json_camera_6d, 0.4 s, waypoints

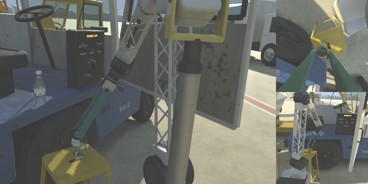R -304 199 1234, -54 83 13, 23 29 -93, 66. Camera 543, 6 -96 -28
{"arm": {"position": [-0.304, 0.199, 1.234], "rotation": [0.808, 0.472, 0.353, 0.233, 0.294, -0.927], "gripper": 0.066}}

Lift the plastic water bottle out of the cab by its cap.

{"arm": {"position": [-0.303, 0.199, 1.233], "rotation": [0.808, 0.472, 0.352, 0.233, 0.293, -0.927], "gripper": 0.090}}
